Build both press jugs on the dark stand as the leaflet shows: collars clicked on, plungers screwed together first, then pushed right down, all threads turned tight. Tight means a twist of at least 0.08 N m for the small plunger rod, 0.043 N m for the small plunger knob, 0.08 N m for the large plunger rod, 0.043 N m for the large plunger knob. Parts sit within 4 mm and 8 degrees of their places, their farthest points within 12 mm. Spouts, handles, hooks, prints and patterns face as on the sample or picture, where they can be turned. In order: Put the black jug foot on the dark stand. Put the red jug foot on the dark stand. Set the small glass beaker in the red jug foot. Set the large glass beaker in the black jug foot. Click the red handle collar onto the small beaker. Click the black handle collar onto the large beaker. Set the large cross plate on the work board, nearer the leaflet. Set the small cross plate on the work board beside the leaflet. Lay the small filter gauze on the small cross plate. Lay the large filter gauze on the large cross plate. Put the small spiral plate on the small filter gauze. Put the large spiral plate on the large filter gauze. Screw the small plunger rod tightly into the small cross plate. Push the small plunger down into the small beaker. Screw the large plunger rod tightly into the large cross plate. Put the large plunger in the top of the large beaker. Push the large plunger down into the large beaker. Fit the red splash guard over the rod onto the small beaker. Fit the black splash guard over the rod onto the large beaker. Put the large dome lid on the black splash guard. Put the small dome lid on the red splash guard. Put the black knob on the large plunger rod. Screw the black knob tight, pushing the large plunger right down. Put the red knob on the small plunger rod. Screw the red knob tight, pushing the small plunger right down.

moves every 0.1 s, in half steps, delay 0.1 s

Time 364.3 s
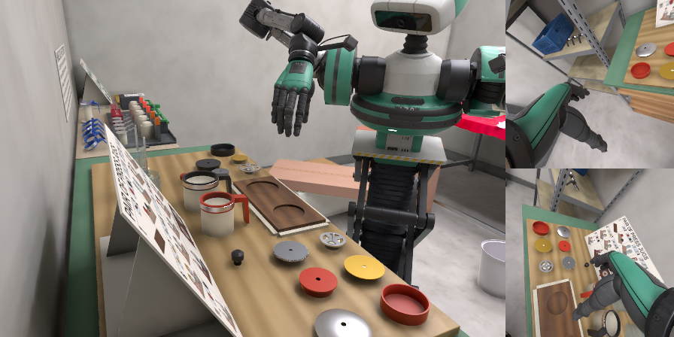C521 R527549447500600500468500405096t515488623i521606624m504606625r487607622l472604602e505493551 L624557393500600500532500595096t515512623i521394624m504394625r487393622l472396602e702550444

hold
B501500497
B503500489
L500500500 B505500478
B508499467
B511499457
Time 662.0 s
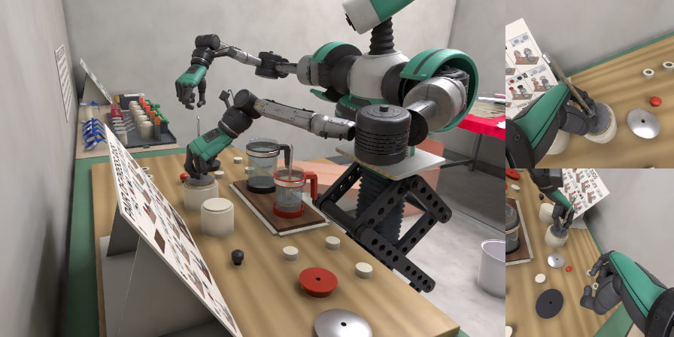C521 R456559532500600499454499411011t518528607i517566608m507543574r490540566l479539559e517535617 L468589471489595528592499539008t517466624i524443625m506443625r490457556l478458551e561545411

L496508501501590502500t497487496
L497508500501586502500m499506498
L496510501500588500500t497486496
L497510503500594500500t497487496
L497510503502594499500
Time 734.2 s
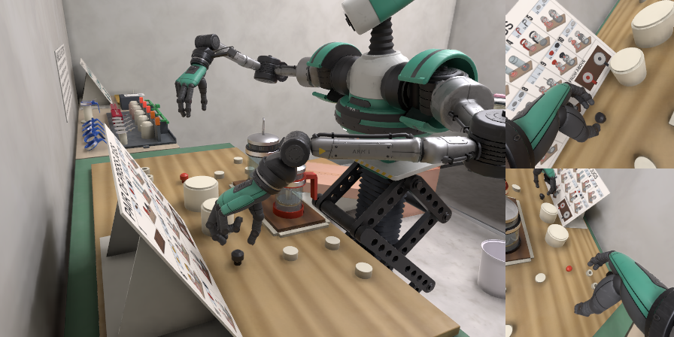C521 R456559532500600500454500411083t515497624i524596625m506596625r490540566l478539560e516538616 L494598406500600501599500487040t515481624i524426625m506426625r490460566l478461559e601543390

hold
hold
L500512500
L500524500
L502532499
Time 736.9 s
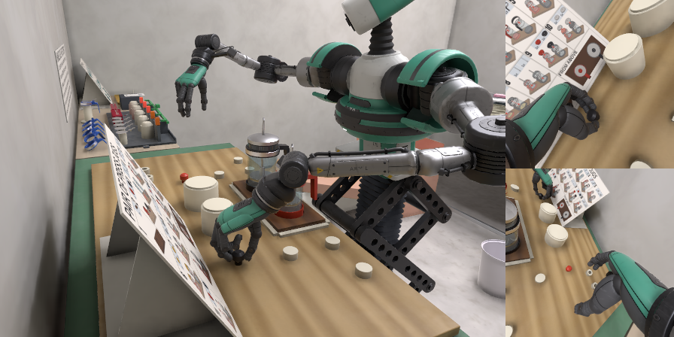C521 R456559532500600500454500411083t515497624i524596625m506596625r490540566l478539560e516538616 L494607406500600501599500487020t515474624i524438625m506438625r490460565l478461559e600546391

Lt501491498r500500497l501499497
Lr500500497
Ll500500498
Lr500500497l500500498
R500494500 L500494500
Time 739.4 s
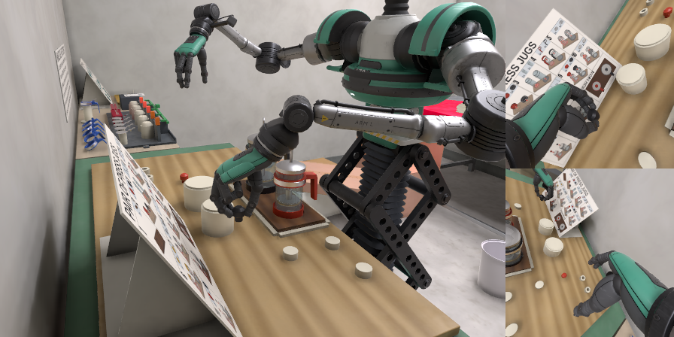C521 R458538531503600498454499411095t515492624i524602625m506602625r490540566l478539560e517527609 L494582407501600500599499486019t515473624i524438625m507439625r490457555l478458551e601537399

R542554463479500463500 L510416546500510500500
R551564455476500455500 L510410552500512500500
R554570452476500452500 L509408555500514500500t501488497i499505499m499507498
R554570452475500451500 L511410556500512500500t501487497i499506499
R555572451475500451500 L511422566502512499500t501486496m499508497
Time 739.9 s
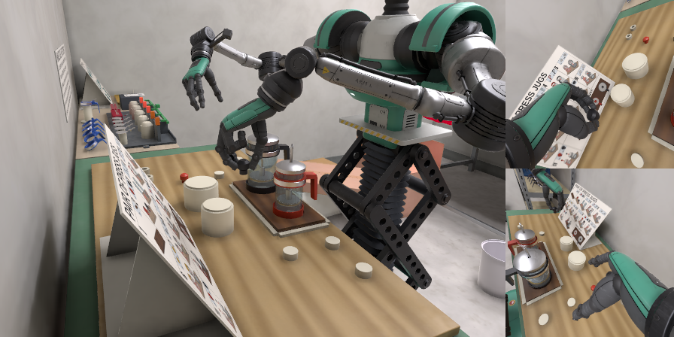C521 R471552520538590480454500411096t515488623i524602625m507605625r490540566l478539560e519536607 L496560420500600500597500477019t515473624i524438625m507439625r490457555l478458551e599532397

R557572450475500451500 L513438581502514499500t501488497m500507497
R557574450475500451500 L514462592500514500500t500491498i500504499m500505498
R557572450476500452500 L518482600500512500500t500490498
R552566454477500457500 L519494604500512500500
R545558460480500464500 L518498605503512500500t500488497i499505498m500506497
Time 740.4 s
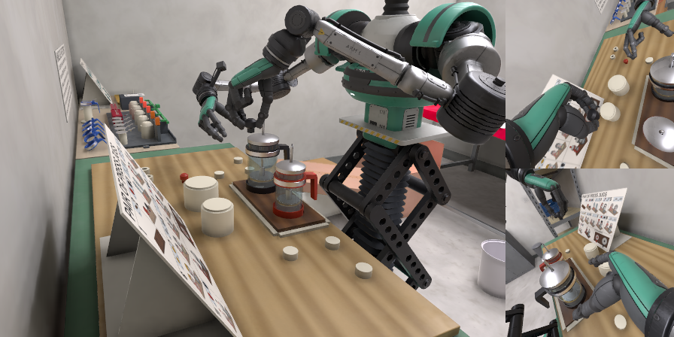C521 R487571506573558463454500411096t515488623i524602625m507605625r490540566l478539560e524552601 L500547441500600500594500466019t515473624i524439626m506439625r490457555l478458551e593530399

R534544469485500473500 L516500604502512499500t501487497i499506498m500507497
R525530479492500481500 L516500604500512500500t500491498i499504499m500505498
R512516490497500490500 L518500605500512500500e455502524
R503504497497500497500i500503499 L518500605503512500500
L515500599503512500500
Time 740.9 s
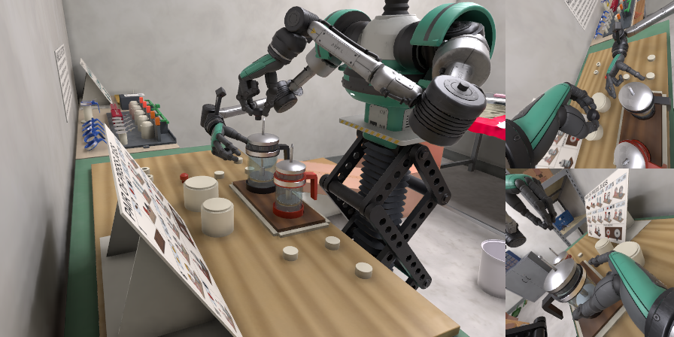C521 R495581498584535457455500411096t515488623i524602625m507605625r490540566l478539560e529561594 L504547469500600500590500455019t515473624i524439626m506439625r490457555l478458551e582532405

L514498592502512499500
L513498572500510500500
L510500549500506500500
L506500526
hold
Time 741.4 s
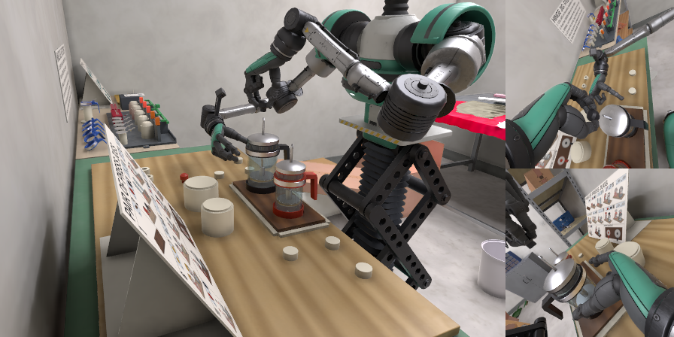C521 R495581498584534457455499411096t515488623i524604625m507605625r490540566l478539560e529561594 L508547491501600500585500447019t515473624i524439626m506439625r490457555l478458551e571533413

L500498500
hold
R502500499 L500500500
R512504495 L500506500
R524508488 L500512497
R536514483 L500510497
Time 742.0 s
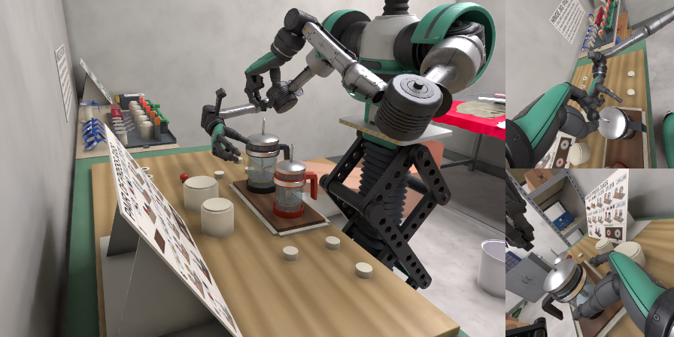C521 R496581498583535457455499411096t515488623i524604625m507605625r490540566l478539560e530561594 L508547492501600501585500447019t515473624i524439626m506439625r490457555l478458551e571533413

R543516477500502500500e516506510
R540516479 L501500502
R530512486
R518508493
R507502496
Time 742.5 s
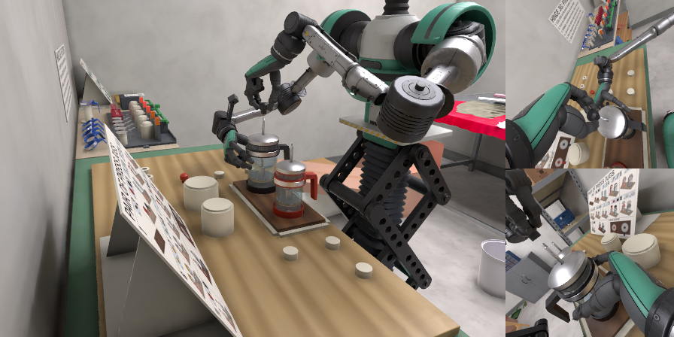C521 R505585493583535457454500411096t515488623i524604625m507605625r490540566l478539560e533563596 L508548492501600501585500447019t515473624i524439626m506439625r490457555l478458551e571534413

hold
hold
Rt500509502i500495501m500496500
Rt500509501i500494501m500490500
Rt500508501i500501500m500488500
Rt500501500m500495500
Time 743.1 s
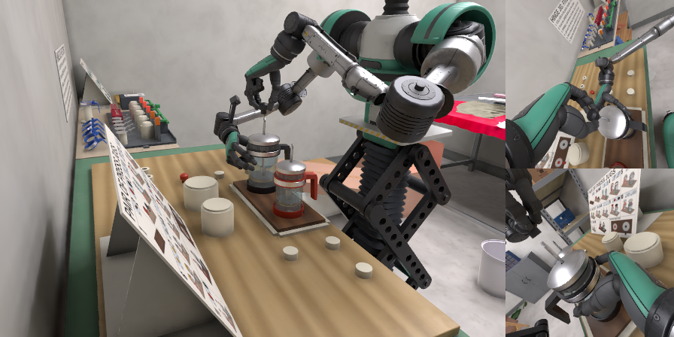C521 R506585492583534456454500411090t515495624i524599626m506601625r490540566l478539560e534563596 L508548492501600501585500447019t515473624i524439626m506439625r490457555l478458551e571534413

Rt500504501i500503499m500499500
Rt501522502i499492502m500492500r500500498l501501498
Rt502540498i499483503m500483498r500500497l501500497
Rt503548494i499479503m499480497l501500497
Rt502547494r500500497l501500497
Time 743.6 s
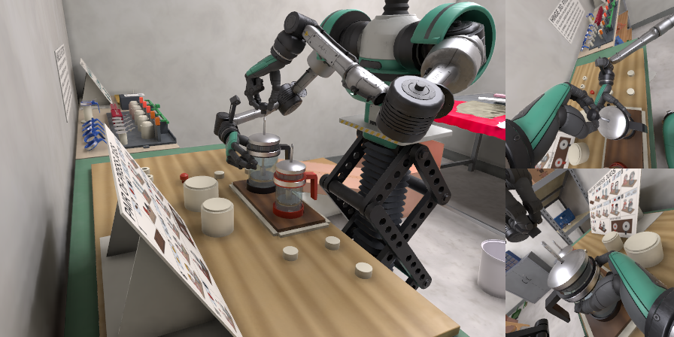C521 R506585493583534457454500411081t515499625i523598627m507592625r490540564l479539558e534563596 L508548492501600501585500447019t515473624i524439626m506439625r490457555l478458551e571534413

R500498500t502549493m499482498r500500497
Rl501501498
Rr500500497l500500498
hold
Rr500501497l500500498 L503502500
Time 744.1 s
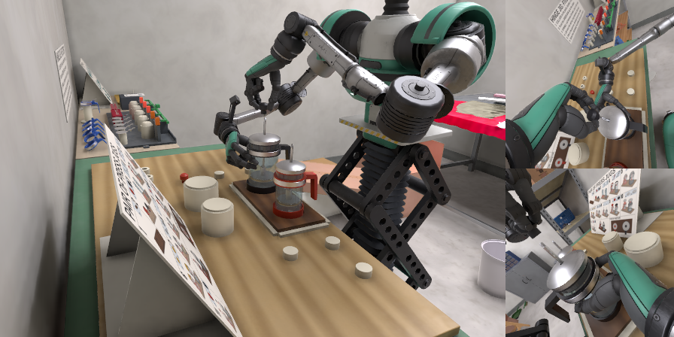C521 R506585493583534457454500411079t515499625i522595627m506590625r490540560l479540554e534563596 L508548492501600501585500447019t515473624i524439626m506439625r490457555l478458551e571534413

L507510502
L507516502
Ri501485502r500501499l500501499 L504516502
L501512502
Lt501491498m499506497
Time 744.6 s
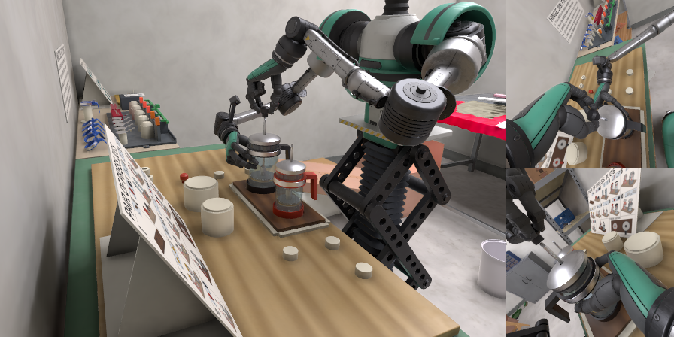C521 R506585493583534457454500411079t515499625i522595627m506590625r490541557l479540552e534563596 L509551492501600501585500447019t515473624i524439626m506439625r490457555l478458551e572535413

Rt502549493r499501499l500501499 L500502500
hold
hold
L500498500500510500500t501494499i499502499m500503499
L500498500500520500500t500499500i500501500m500501500
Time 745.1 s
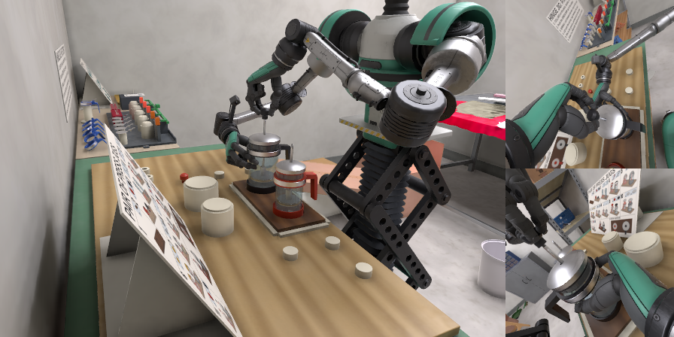C521 R506585493583534457454500411078t515499625i523594628m506590625r490542556l478541551e534563596 L509552492501600501585500447019t515473624i524439626m506440624r490457555l478458551e573536413

L498498501500538500500t499500500i500501500m500501500
L498498501500558500500t499499500i500501500m500501500
L500498500500580500500m500501500
L500498500500598500500
L500500500500608500500m500501499
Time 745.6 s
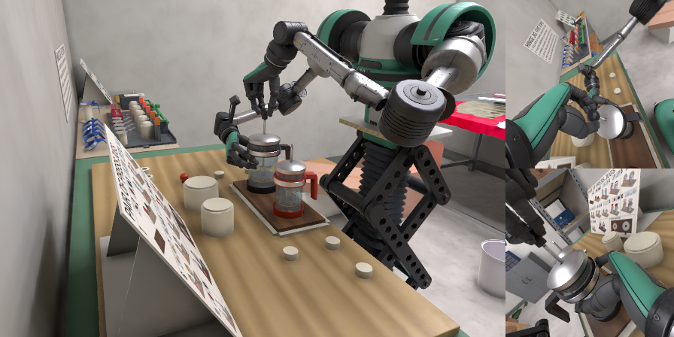C521 R506585493583534457454500411078t515499625i523594628m506590625r490542556l478541551e534563596 L509552492501600500555499416021t515475625i524438626m506439625r490457555l478458551e572535413

Rt501549492i501487501r500501499 L497500500501608502500t500497499
L497500500501608502500
L500500500500606500500
L500498500500592500500t499497499e450452550
L500498500500572500500m500502499e462436529
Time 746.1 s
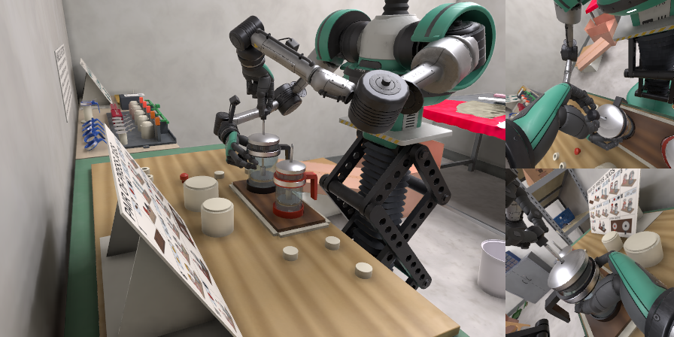C521 R506585492583534457454500411079t514499625i523595627m506590625r490543556l478541551e534563596 L509552492501600500461501408021t516474624i524438626m506439625r490457555l478458551e559532426

L499500498498540501500i500502499
Lt499497500
Lt500495499i500504499m501501500r500503510l501503509
Lt500490498i499506498m500503499r500503509l501503507
Lt501491498r500501502l500500502
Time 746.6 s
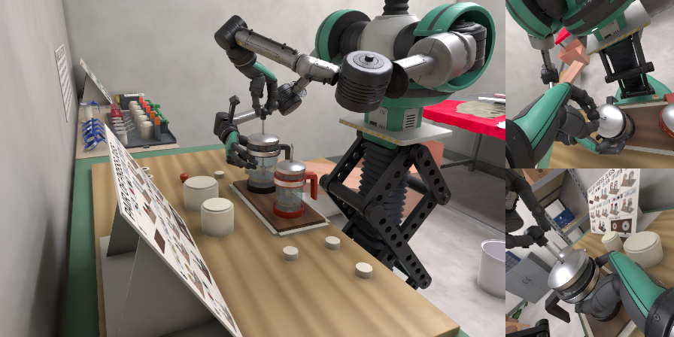C521 R506585493583534457454501411079t514499625i523595627m506590625r490543556l478541551e533563596 L509552492501600500433500426020t515473624i524438626m506438625r490458557l478459552e554524430

Lt500498499i499502499m500502499r500500497l500499498e500492497
R500500500 L500498500500498500500t500502500i500499500m500499500r500498493l500498495
L500498500500492500500t500503500i500498500e504488489
R499500498 L500498500500484500500t500503500i500498500m500498500r500498497l500499497e507488481
L500498500500464500500t500503500i500497500m500497500
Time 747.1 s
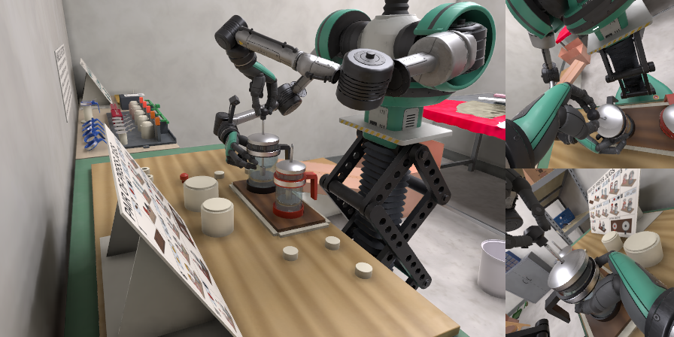C521 R506585493584534457454500411079t514499625i523595627m506590625r490543556l478541551e533563596 L509552492501600500435500424022t515474624i524437625m506437625r490458557l478459552e555522429

R497498500 L501500502500442500500t500504500i500494500m500494500r500500501l500500501
L503500500500418500500t500501500i500494500m500494500r500500503l500500503
L503500500500400500500r500501504l500501503
L501498502501392502500r500503504l501503504
L501498502501390502500r500502505l501502504
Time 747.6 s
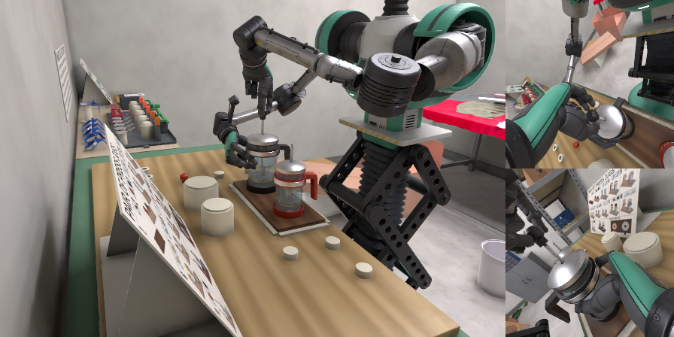C521 R505585492583534457454500411079t514499625i523595627m506590625r490543556l478541551e533564596 L509552492501600499489499401032t515477624i524430625m506431625r491458559l478459554e564524417

R500500500i501488501 L500498500503392500500r499501505
L498498501503392500500
L500498503500390500500r500500502l500500502
L500498503500390500500
L498500501500390500500r500500501
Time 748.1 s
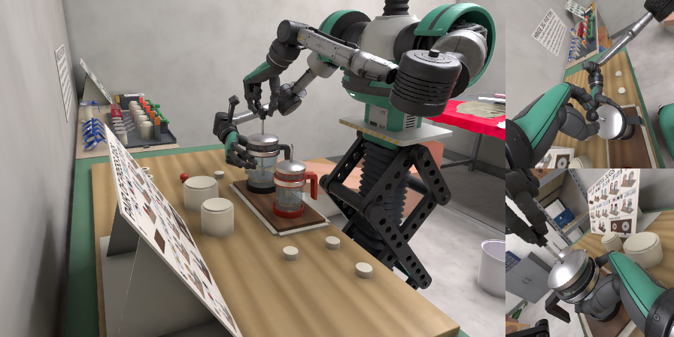C521 R505585492583534457454500411079t514499625i523595627m506590625r490543556l478541551e533564596 L509552493501600500578500437032t515477624i524429625m506430625r490460565l479461558e573521407

L498500501500392500500
L501500502500408500500e449480548
L500500500498428501500
L500500500497458500500
hold
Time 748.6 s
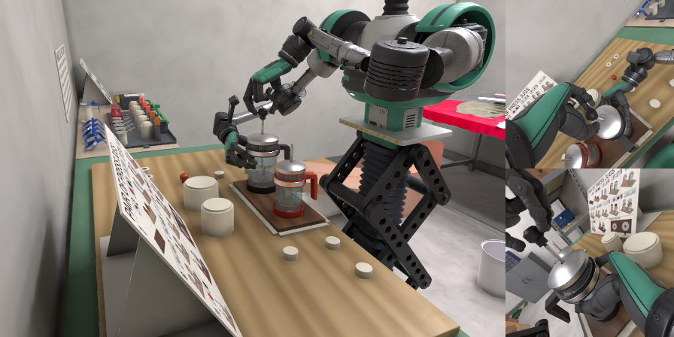C521 R505585492583534457454500411079t514499625i523595627m506590625r490543556l478541551e533563596 L509552493499600501598500519032t515477624i524429625m506430625r490460566l478461559e563517417

hold
L502500499500500500500
L500500500
Lt500498500i500503500m500502500
Lt500496500i500505500m500505500
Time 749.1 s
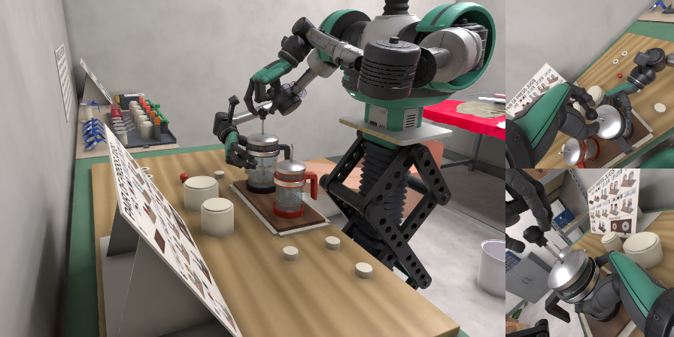C521 R505585492583534457454500411079t514499625i523595627m506590625r490543556l478541551e533563596 L509552493499600501597500526032t515477624i524429625m506430625r490460566l478461559e561517418

Rt503550493m499483499 L500500500500502500500t500496500i500505500
L500500500500508500500t500496500i499505500m500505500
L502500499500518500500t500496500
L502498499500538500500m501500500
L500498500500558500500t501487496i499507498m500506497r500500499l500500499e535498463
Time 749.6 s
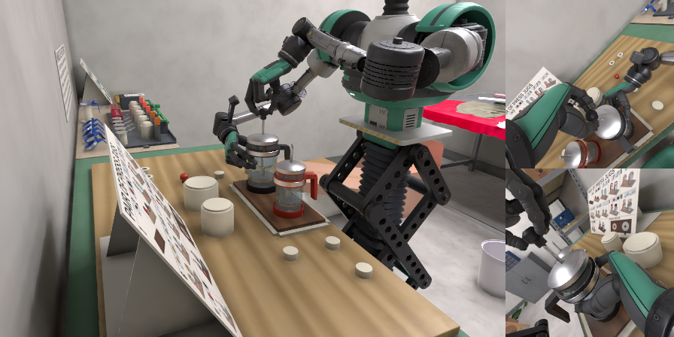C521 R505585492583534457454500411079t515499625i523595627m506590626r490543556l478541551e533563596 L509552493500600501599500516021t515472624i523436626m506435625r490460566l478461559e562517417

L500498500500580500500t502474490i498513495m499513494r500500497l501500497
L500498500500600500500t503472489i498514495m499516493
Rt502550493i501489501m499482498 L499498498500608500500t502476491i499511496m499514494r500500497l501499497
L499498498502610499500i499511496m500514494r500500497l501499497
L500498500503610500500t501480493i499509497m500512495
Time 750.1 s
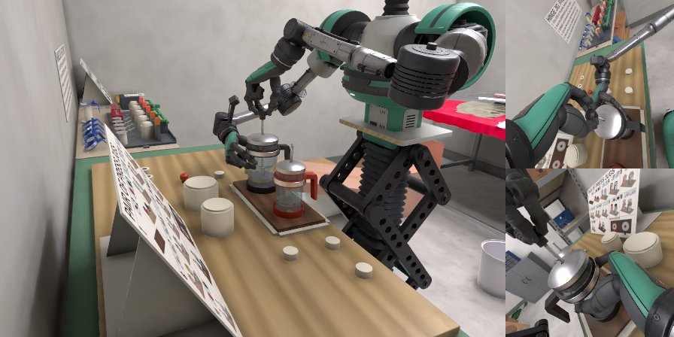C521 R505585492583534457454500411079t515499625i523595627m506590626r490543556l478541551e533564596 L509552493501600499578499438016t516469624i523439625m506436625r490460562l479460556e572519408

L501498502503610500500t500483494i499508497m500510496r500500497l500500498
L501498502500610500500t500485495i499506498m500509497r500499497l500500498
L500498500500610500500t499487496i499505498m500508497l500500498
L500498500502610499500t499488497i499504499r500499498l500499498
L501500502502608499500t499489497r500499498e440490571
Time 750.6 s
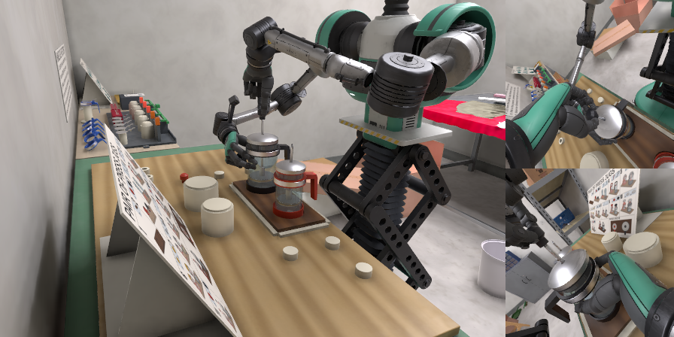C521 R505585492583534457454500411079t515499625i523595627m506590626r490543556l478541551e533564596 L509552492500600500490500401017t516470624i524439624m506436625r490459558l479460552e566523414

L501500502500592500500
L500500500499572498500m499508497r499499499l500499499e461476553
L500500500499542498500t500490497i499504499r499499499
Lt499492498i500502499m500506498
Lt499494498r500499499
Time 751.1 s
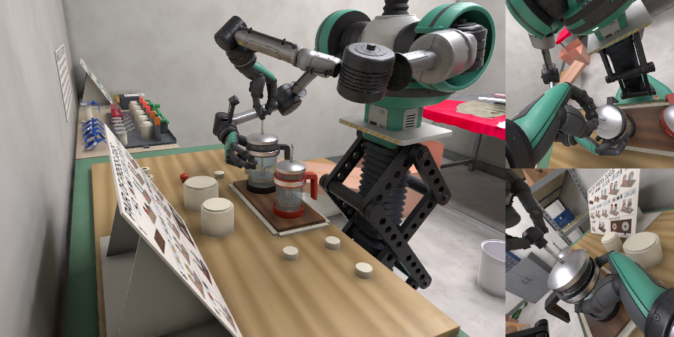C521 R505585493583534457454500411079t515499625i523595627m506590626r490543556l478541551e533564596 L509553493501600500433501426018t516470624i523439625m506436625r490458556l478458551e554520429

hold
Lt499494499i499502500m500505499
Lt500498500i500501500m500502500
L502498499500498500500t501500500i500499500m500499500
L502500499500492500500t500501500i500498500m500498500
L500500500500482500500t500501500i500497500
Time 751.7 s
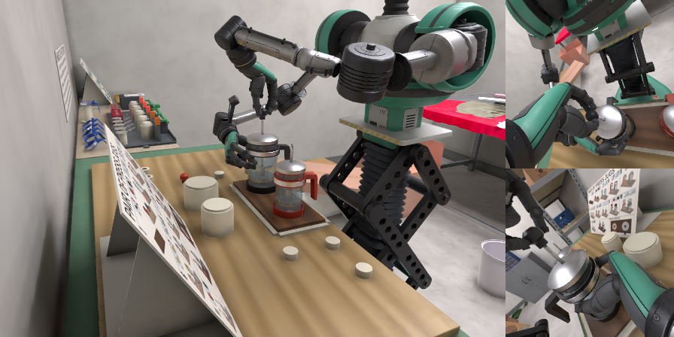C521 R505585492583534457454500411079t515499625i523595627m506590626r490543556l478541551e533563596 L509552492501600500434501425020t516472624i524438625m507435626r490457556l478458551e554519429

L501500502500462500500t500502500i500497500m500498500
L501498502500442500500t500504500i500496500m500496500e531502453
L503498500500420500500i500496500r500501501l500500501
L502498499500402500500i500496500r500500503l500501503
L501498502501392502500r500501504
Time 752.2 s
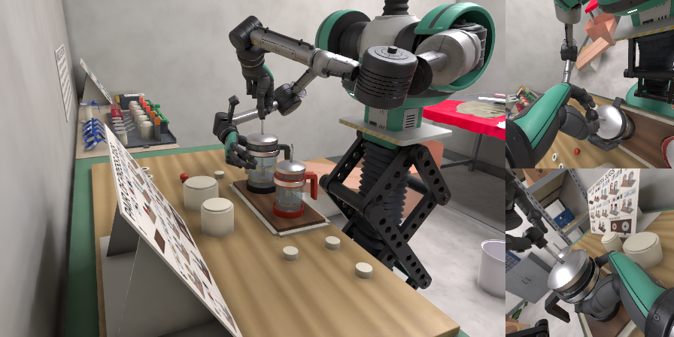C521 R505585492583534457454500411079t515499625i523595627m506590626r490543556l478541551e533564596 L509553493501600500479500402029t515476624i524433625m507430626r490458556l478458551e561520419

L501498502501390502500i500498500r500502507l501502505
L500498503501392502500l500500503e545470457
L498500501500396500500r500501505l500499503
L500498500500396500500r500500502l500500502e509484489
L500500500503396500500r500500502
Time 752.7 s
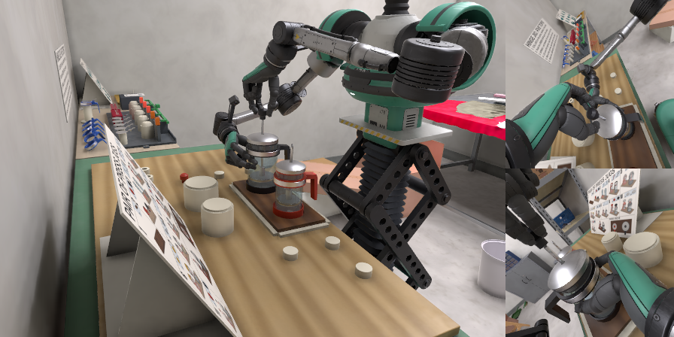C521 R505585492583534457454500411079t515499625i523595627m506590626r490543556l478541551e533563596 L509553493501600500569499428031t515476624i524430625m507430626r490460564l478459557e573516407

L498500501501392502500
L498498501500392500500l501500501
L501498502500404500500
L501500502500422500500l500500501
L500502500497452500500l500501501
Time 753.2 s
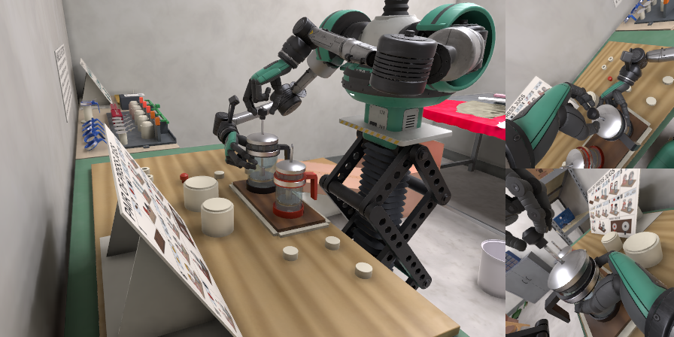C521 R505585492583534457454500411079t515499625i523595627m506590626r490543556l478541551e533564596 L509552493499600502599500511031t515476624i524430625m507430626r490460566l479460558e565514413

hold
L502500499499496498500
L502500499e500492500
hold
hold
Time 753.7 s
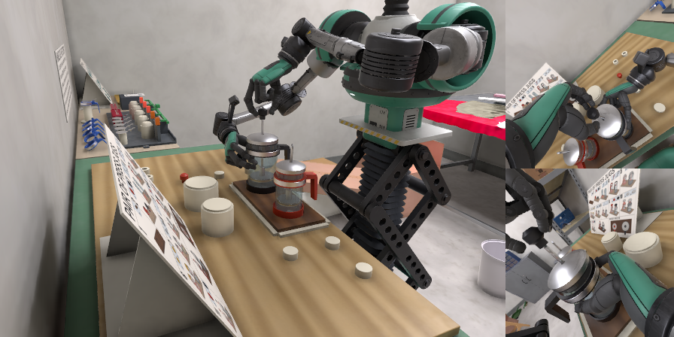C521 R505585492583534457454500411079t515499625i523595627m506590626r490543556l478541551e533564596 L509553493499600501597500526031t515476624i524430625m507430626r490460566l478461559e561513418

Lt500499500m500503499
L500500500500502500500t500496500i500503500m500506499
L500500500500508500500i500503501
L500498500500518500500t499496500i500503500m500504500
L500498500500538500500t499496500i500504500
L500498500500558500500i500502500
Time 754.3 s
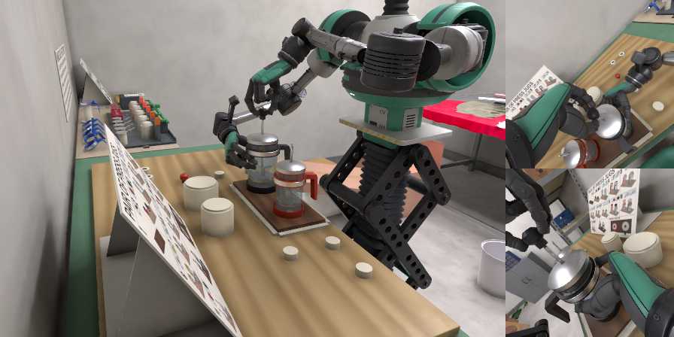C521 R505585492583534457454500411079t515499625i523595627m506590626r490543556l478541551e533564596 L508553493500600501598500519023t515472624i524433625m507435625r490460566l478461559e562513416

L502500499500582500500t501484495i499508498m499507497r500500498l501500498
L502500499500600500500t503474490i498513496m499513494r500500497
L500498500500606500500t503473489i498514495m499514494l501500497e538508468
L500498500502604499500i498515495m499514494r500500497
L500498500502604499500t503477491i498514496m500513495r500500497l501500498
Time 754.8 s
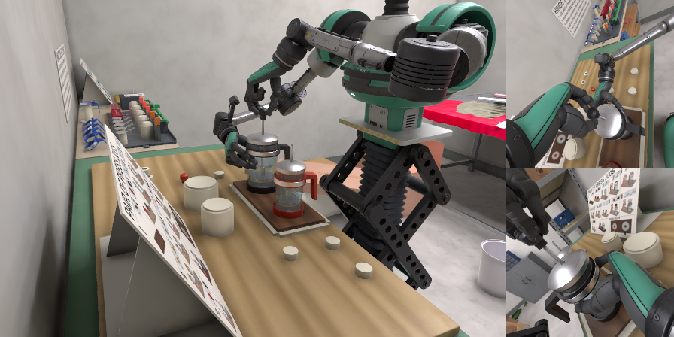C521 R505585492583534457454500411079t515499625i523595627m506590626r490543556l478541551e533564596 L509553493501600500584499446017t515468623i524435625m506437624r490460564l479461557e572516407

L500498500503604500500t502480493i498512496m500511496r500500497l500500498
L500500500501606502500t502483494i498510497m500510496r500500497l500500498
L500500500500608500500t501486496i498508498m499508498l500500498
L500500500500610500500t501489497i499507498m500506498r500499497l500499498
L500500500500610500500t501490497i499506498l500499498e440498571
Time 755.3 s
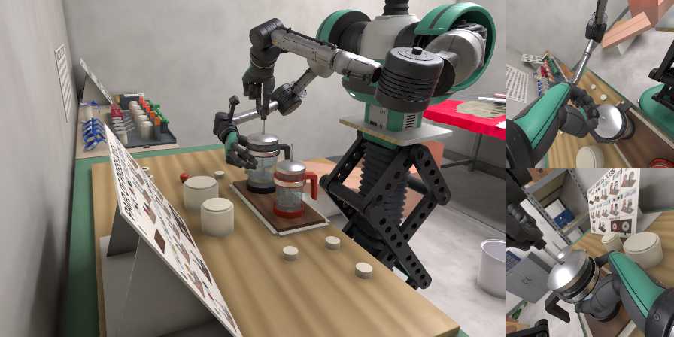C521 R505585492583534457454500411079t515499625i524595627m506590626r490543556l478541551e533564596 L509553493501600500494500400018t515469624i524436625m506437625r490460559l479461554e563521417

L500500500500596500500t501491498i499505499m500504498
L500500500500576500500t501492498r500499499l500499499
L502500499500546500500t501490498m500505498l500499499
L502500499498518501500r499499499
L500500500498504501500
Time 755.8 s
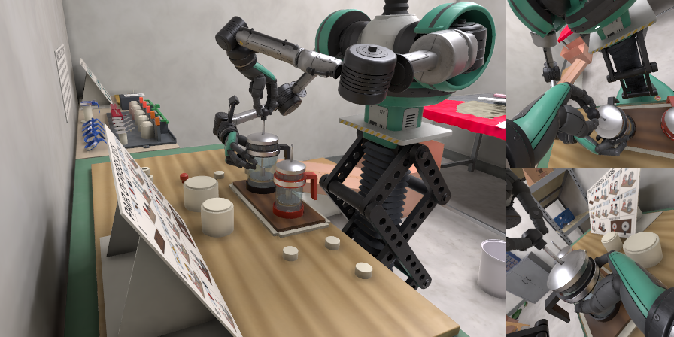C521 R505585492583534457454500411079t515499625i524595627m507590626r490543556l478541551e533563596 L509553493501600501434501425019t515470624i523436625m506437625r490459557l478459552e555520428

Lt500492497m500504498r500499499
Lt500494498i500504499m500503499
Lt500497499i500502499m500501499
L502500499500498500500t500500501i500499500m500499500r500501500
L502500499500492500500t500501500m500499500
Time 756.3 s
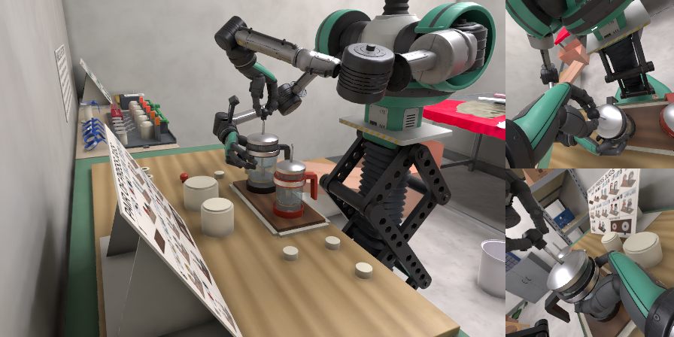C521 R505585492583534457454500411079t515499625i524595627m506590626r490543556l478541551e533563596 L509553493501600500433500426019t515471624i524436625m506437625r490458556l478459551e554520429

L500500500500486500500t500501500i500498500m500498500e507496486
L500500500500468500500t500502500i500497500m500498500
L501500502500446500500t500505500i500495500m500495500r500500501l500500501
L503498500500422500500m500495500r500500503l501502502
L503498500500404500500i500498500r500501503l501502505e556502433
